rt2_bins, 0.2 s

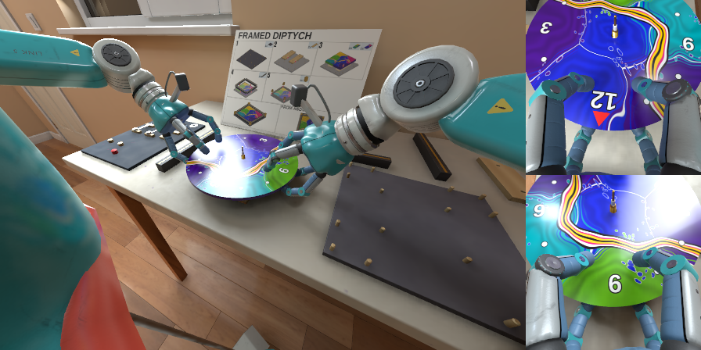R 364 206 904, -15 68 -72, 82 -33 -48, 56, tips 0 -35 123, 35 0 123, 0 35 123, -35 0 123. L 308 382 904, 28 -65 -71, -46 -74 49, 56, tips 0 34 123, 35 0 123, 0 -35 123, -35 0 123. Base. Head 42 39. Camera 140 57 1107, 58 52 -63, 67 -74 0

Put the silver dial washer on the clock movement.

0 129 126 128 128 128 128 141 128 128 128 128 128 128 128 128 128 128 128 128 127 129 128 128 128 128 142 128 128 128 128 128 128 128 128 128 128 128 128 128 128 128 128 128
